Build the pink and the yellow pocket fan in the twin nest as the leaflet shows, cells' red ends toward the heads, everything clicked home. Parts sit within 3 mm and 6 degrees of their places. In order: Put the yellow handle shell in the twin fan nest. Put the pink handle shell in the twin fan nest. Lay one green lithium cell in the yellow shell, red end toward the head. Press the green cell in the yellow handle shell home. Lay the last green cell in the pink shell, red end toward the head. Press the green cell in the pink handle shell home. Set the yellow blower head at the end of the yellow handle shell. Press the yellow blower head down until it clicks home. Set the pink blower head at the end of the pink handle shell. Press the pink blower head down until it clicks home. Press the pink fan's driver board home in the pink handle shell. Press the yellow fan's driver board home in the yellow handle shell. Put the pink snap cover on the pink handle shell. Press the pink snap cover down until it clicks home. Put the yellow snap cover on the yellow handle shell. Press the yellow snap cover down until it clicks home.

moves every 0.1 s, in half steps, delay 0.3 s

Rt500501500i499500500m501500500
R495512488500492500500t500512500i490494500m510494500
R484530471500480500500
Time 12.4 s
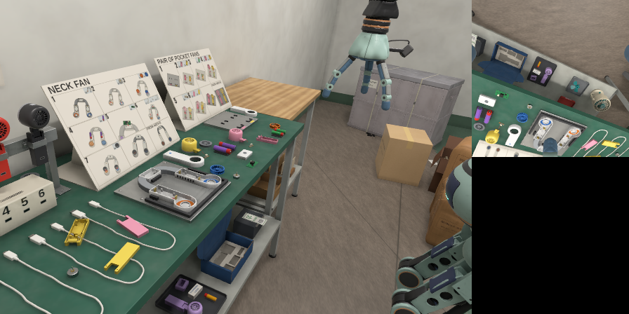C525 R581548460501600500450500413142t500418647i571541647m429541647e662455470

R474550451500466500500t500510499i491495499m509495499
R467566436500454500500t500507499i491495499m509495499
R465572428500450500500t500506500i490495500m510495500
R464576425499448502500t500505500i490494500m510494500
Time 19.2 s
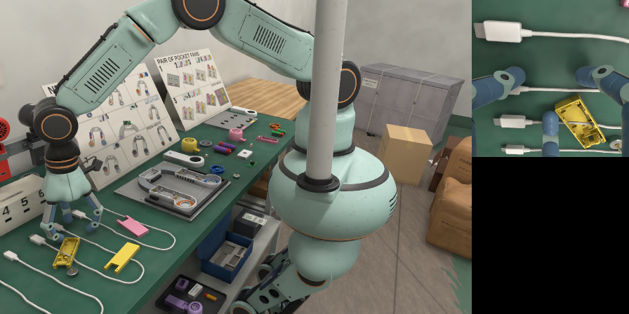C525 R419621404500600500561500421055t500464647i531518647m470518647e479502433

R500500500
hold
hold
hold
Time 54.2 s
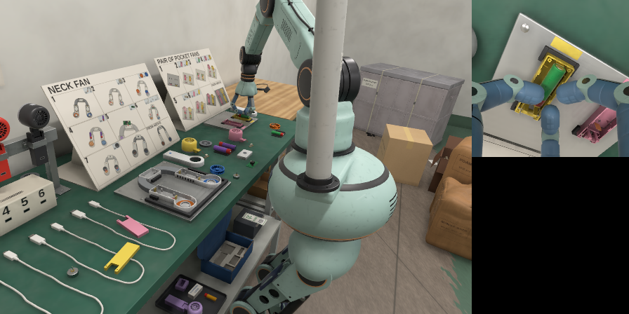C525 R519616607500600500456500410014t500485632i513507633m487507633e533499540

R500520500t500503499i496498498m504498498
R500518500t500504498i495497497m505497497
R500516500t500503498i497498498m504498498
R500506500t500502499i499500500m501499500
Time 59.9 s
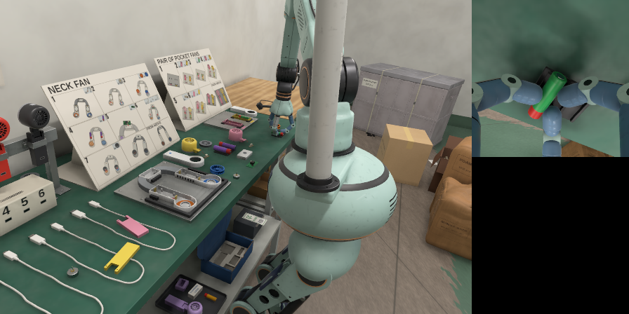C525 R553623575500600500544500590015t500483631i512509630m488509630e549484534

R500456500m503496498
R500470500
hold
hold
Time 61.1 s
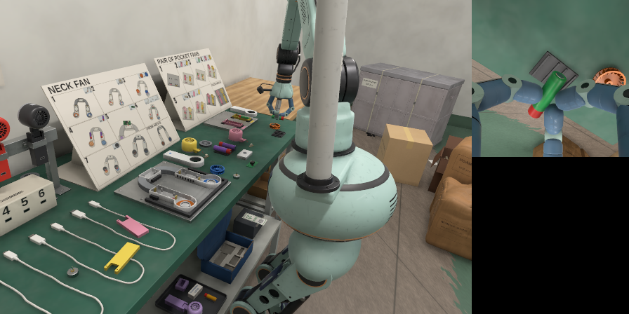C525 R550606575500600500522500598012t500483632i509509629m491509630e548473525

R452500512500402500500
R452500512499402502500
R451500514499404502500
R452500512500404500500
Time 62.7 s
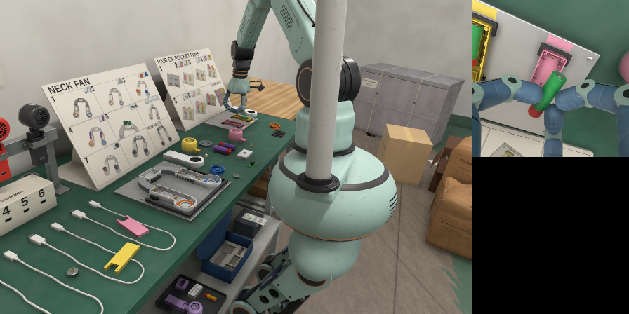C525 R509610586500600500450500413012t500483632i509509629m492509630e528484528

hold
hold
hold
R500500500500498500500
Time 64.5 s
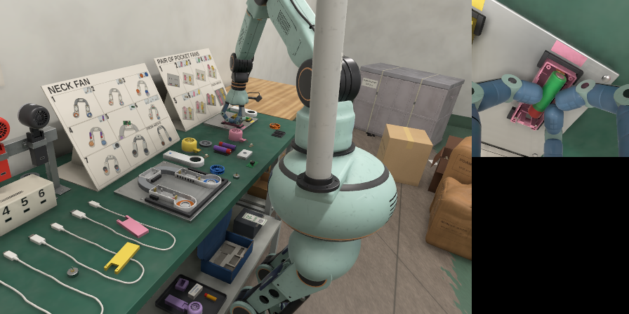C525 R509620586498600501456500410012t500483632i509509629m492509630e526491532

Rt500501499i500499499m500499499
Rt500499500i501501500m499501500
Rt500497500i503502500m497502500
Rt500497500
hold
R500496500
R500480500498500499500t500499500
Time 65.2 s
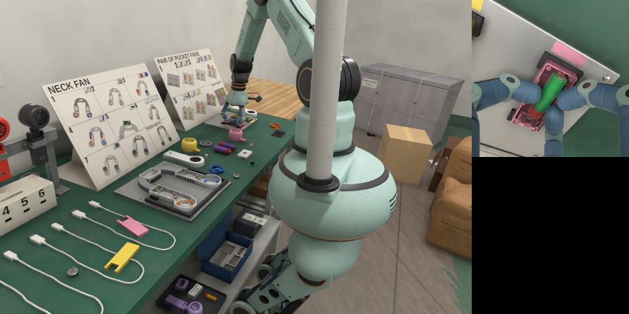C525 R509620586498600501456500410016t500481632i511510629m490510629e526491532

R500466500497500496500i502500501m497500501
R500474500i503500502m496500502
Rt500500501i504499503m495500503
hold
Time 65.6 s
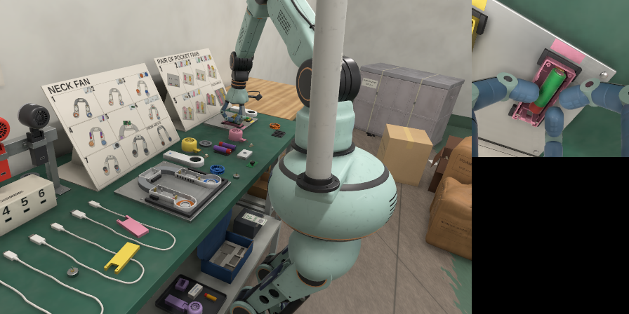C525 R509618586499600500456500410019t500480632i512511629m489511630e526490532

Ri502500501
Rt500506500i497498501m503497500
R499502502
R501504503t500505500i496497500m504497500
R502506501500498500500i498499500
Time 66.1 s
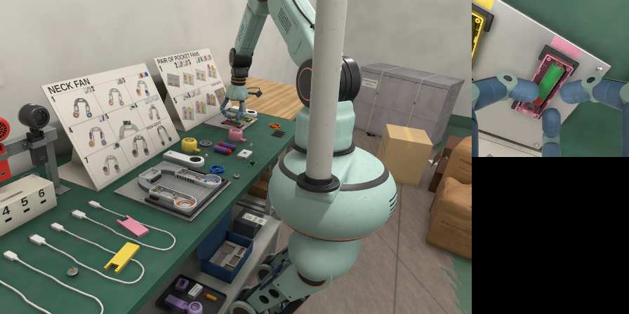C525 R509615586500600500456500410023t500480633i516510632m484510633e526488531

R502508501t500502499i497498498m503498498
R502514501t500502500i498499500m502499500
R500518500t500502499i497498499m503498499
R500518500t500499500i501500501m499500501
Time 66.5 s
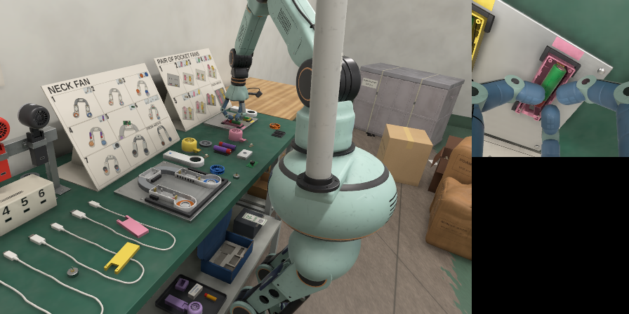C525 R509616586500600500456500410013t500486633i512507632m487507633e526489531

R500518500t500502499i498498499m502498499
R500516500t500503499i497498498m503498498
R500508500
R500496500
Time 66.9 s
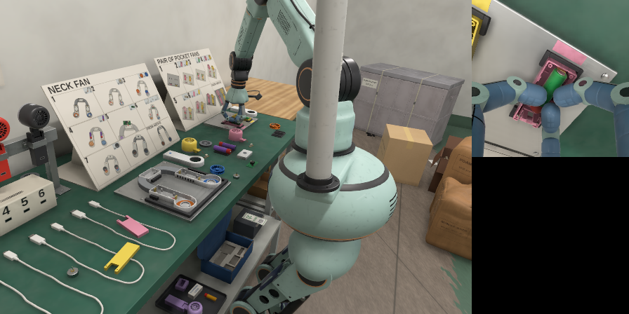C525 R509619586500600500456500410008t500487632i510506631m490506631e526491532

R499482497
R501474498t500498502i503501503m497502503
R500476500t500498502
R499486502
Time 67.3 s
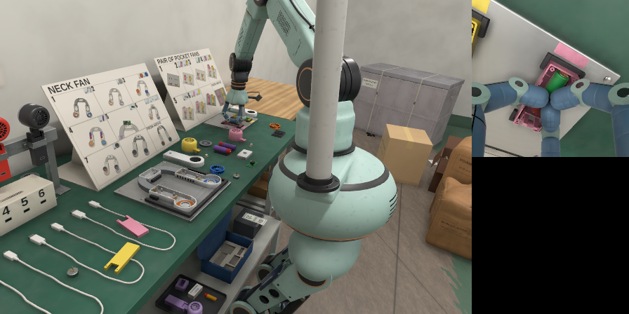C525 R509619587500600500456500410003t500490631i508505630m492504630e526491533

Ri501501501
R500500500
R500494500
R500478500
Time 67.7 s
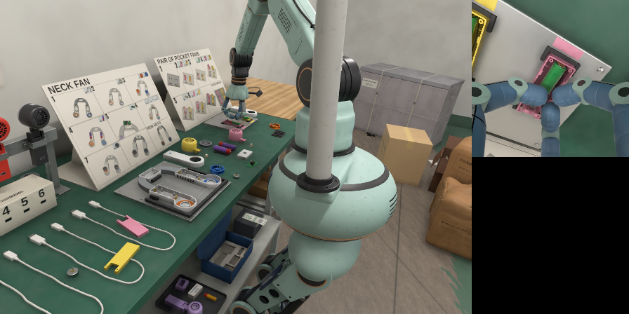C525 R509615586500600500456500410007t500488633i510505632m490506632e527488531

R500466500
R500460500
R500466500
R500480500
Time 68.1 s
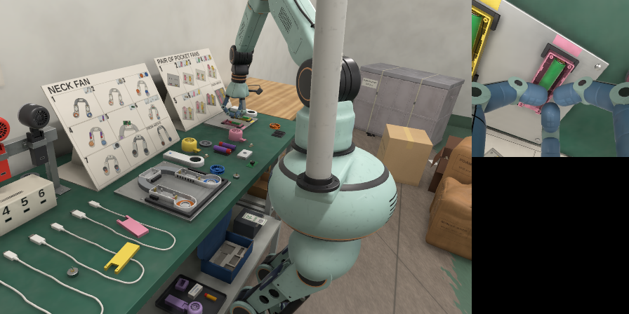C525 R509613586500600500456500410008t500488633i510506633m490506632e527487530

R500494500
hold
hold
Rt500499501i501501501m499500501
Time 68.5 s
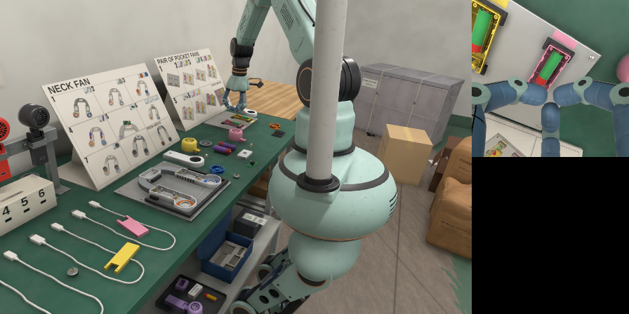C525 R509606586500600500456500410008t500488633i510506633m490506632e528483527

Rt500489508i509505508m490505509
Rt500468516i531517517m470517517
Rt500447515i546526515m454527515
Rt500449506i545526506m455526506
Rt500463497i530518498m470517498
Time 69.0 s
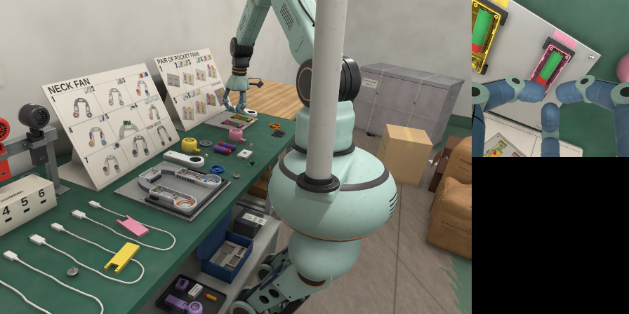C525 R509606586500600500456500410013t500485635i512507635m487507635e528483527

Rt500482496i518510496m482510496
Rt500492498i509505497m491505497
Rt500498500
R498500495t500507500i495497499m505497499
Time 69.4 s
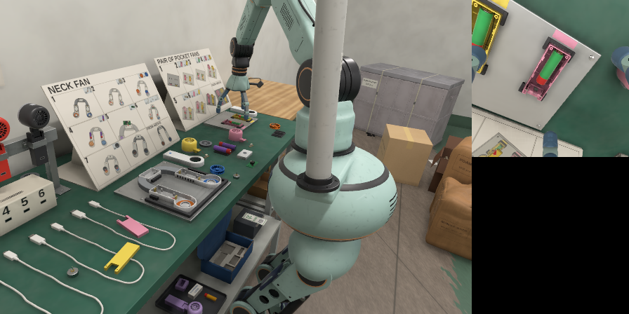C525 R509606586500600500456500410134t500423648i564537649m436537649e528483527

R485500473500502500500t500516500i490494500m510495500
R469500449500504500500t500512499i490494500m510495500
R455500425500506500500t500508499i490495500m509495499
R446500411500508500500t500504500i490495500m509495500
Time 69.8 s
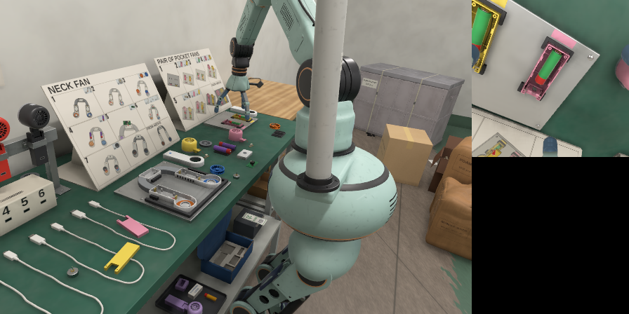C525 R508606585500600500456500410137t500424647i566538647m433538647e528483527

R441500404500508500500t500504500i490494500m509494500
R441500404500508500500t500505500i490494500m510494500
R441500404499508502500t500506500i490494500m510494500
R443500404497508501500t500508500i490494500m510494500
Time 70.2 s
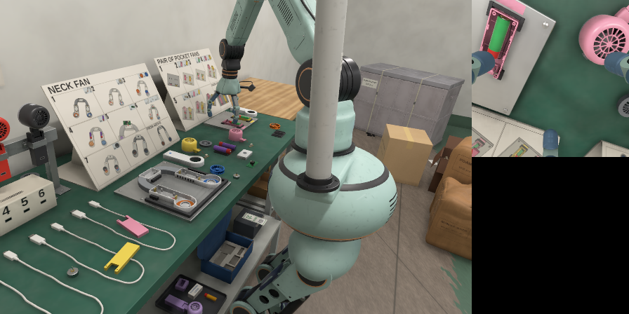C525 R498606568500600501452501412110t500436647i553531647m446532647e523477519

R443498404498508499500t500508500i490494500m510494500
R444498407499508502500t500508500i496498500m505497500
R448500412499506502500t500508500i496498500m504498500
R454500422497506501500t500509500m504498500
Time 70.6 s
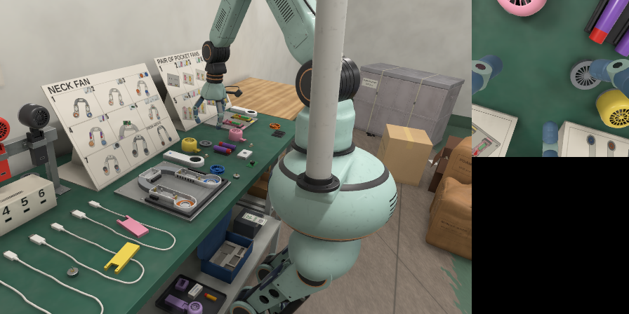C525 R485606547501600501446501416086t500444647i541524647m457524647e517473508

R461500437497506501500t500501499i496498499m504498499
R474500456t500504499i491495498m509495498
R488500477500502500500t500502500i498499500m502499500
R497500494t500507499i495497499m505497499
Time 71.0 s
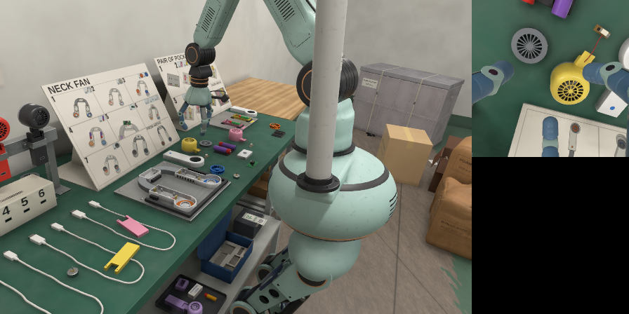C525 R474605528500600500442501419071t500454647i537521647m463521647e511470499

Rt500504501i504502501m497502501
hold
R497506501t500500501m496502501
R488522500499498502500
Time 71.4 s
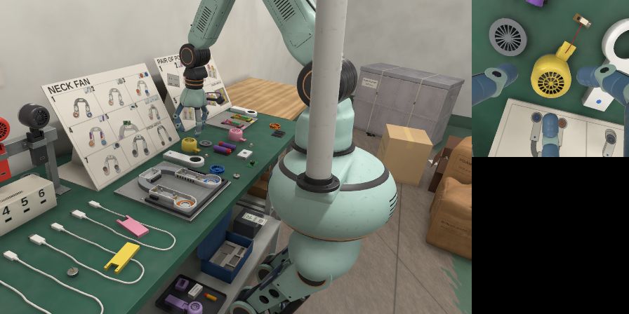C525 R472605524500600501441501420060t500458646i531518646m468518646e509470495

R481538501
R486544501
R495542502
R500532500500500500500
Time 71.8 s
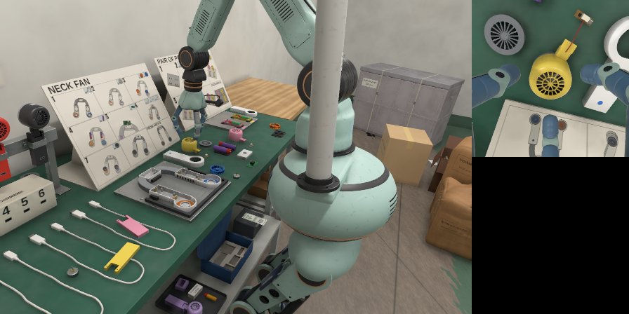C525 R470609524500600500441500419065t500459647i535520647m465520647e508472497

R501524498
R500512500
hold
hold
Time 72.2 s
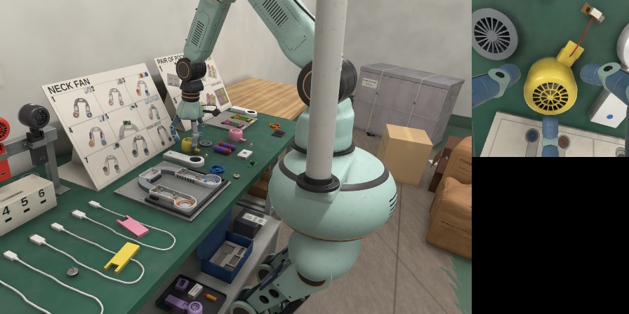C525 R469617524500600500441500419066t500459647i535520647m465520647e503478500

Rt500502500i499499500m501499500
Rt500513500i490494500m511494500
hold
Rt500502499i498499499m503499499
Rt500505497i493496497m507496497
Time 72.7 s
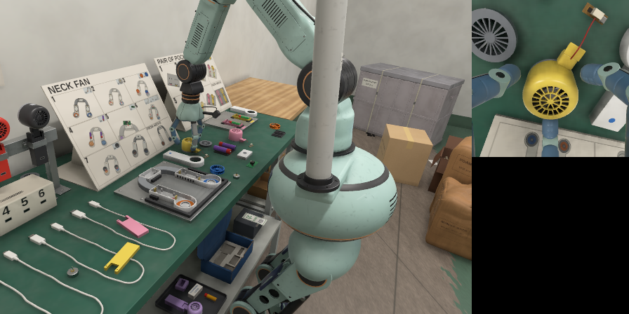C525 R469618524500600500441500419064t500461647i535520647m465520647e502479500

Rt500511495i485492494m515491494
Rt500516495i479489492m520488492
R500480500t500515495
R500452500i481489492
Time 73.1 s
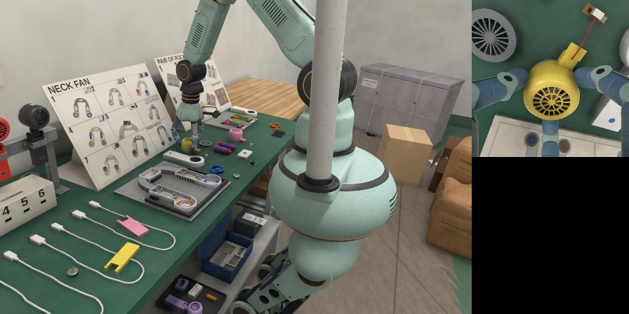C525 R469618524500600500441500419049t500468646i529516646m472516646e502479500

R500438500
R500440500m520490492
R500458500
R500480500
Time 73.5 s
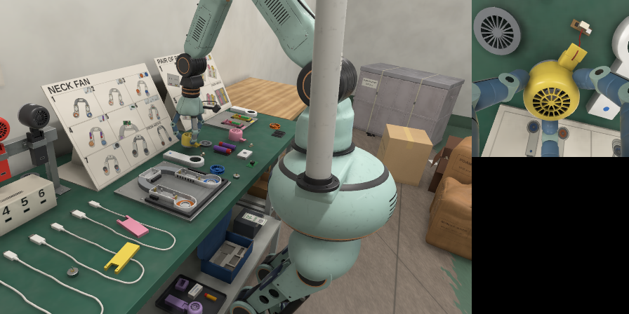C525 R469611524500600500441500419047t500469646i528516646m472515646e504475498

hold
hold
hold
R501470503
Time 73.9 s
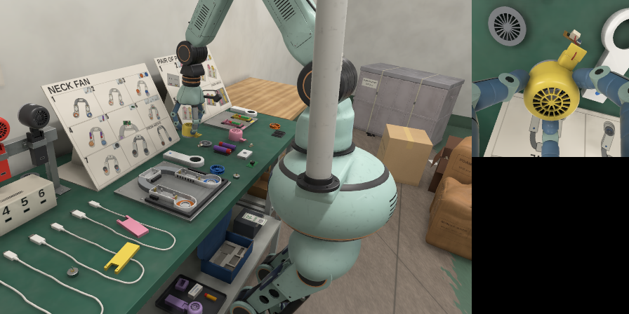C525 R469604524500600500441500419047t500469646i528516646m473516646e509470495

R506442510500498500500
R521448541500496500500
R539476574500496500500
R547490592500494500500
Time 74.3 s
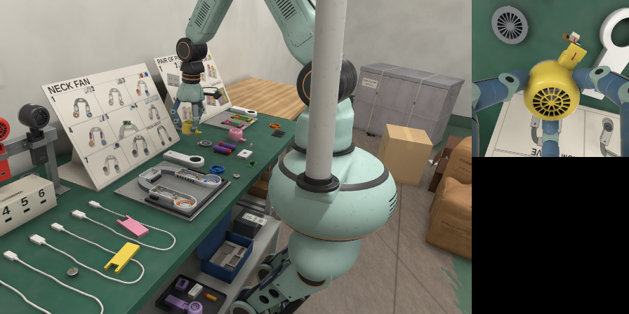C525 R469599525500600500442500419047t500469646i528516646m473516646e510469494

R549498593500492500500
R551500594500494500500
R550500592500494500500
R550500592500494500500
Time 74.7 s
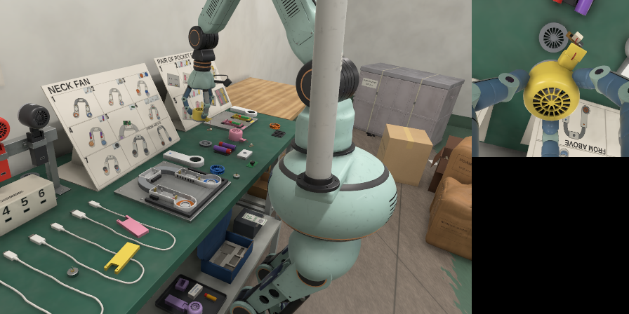C525 R477594541499600500445499416047t500469646i528516646m473516646e517466498

R551500594502494501500
R549502593503492499500
R551500594501492498500
R549500593500494500500
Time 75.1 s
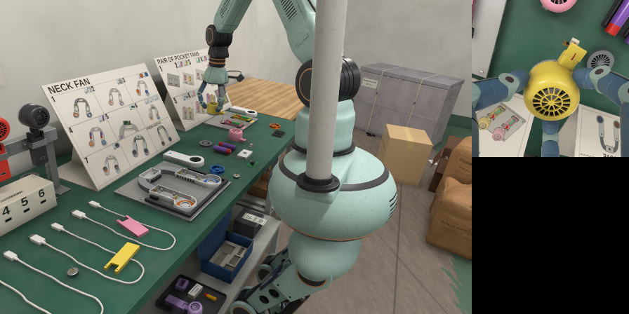C525 R488594561499600499449498414047t500469646i528516646m473516646e521470508

R546500587502494501500
R538500571
R529500555503496499500
R516500529
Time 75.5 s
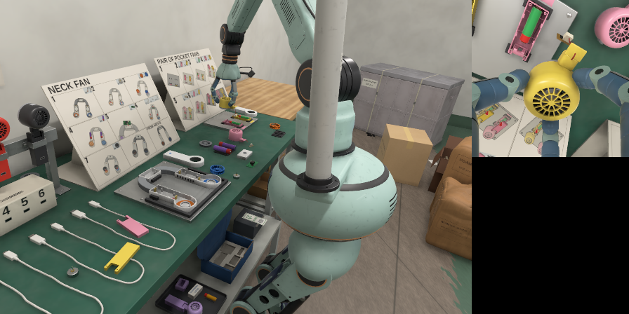C525 R499594582498600498454498411047t500469646i528516646m473516646e525476519

hold
R500500500500500500500
hold
hold
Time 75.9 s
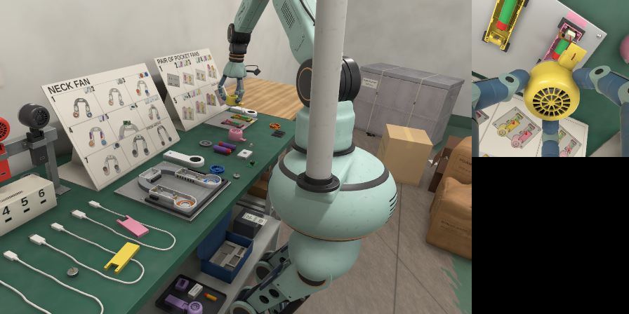C525 R504594592498600499456499410047t500469646i528516646m473516646e528481525

hold
B500496500
B501489500
B502481500
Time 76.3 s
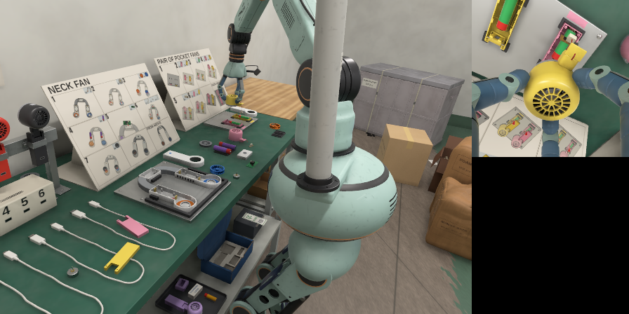C525 R504594592498600499456498410047t500469646i528516646m473516646e528481526

B503475500
B503471500
B503469500
B503471500
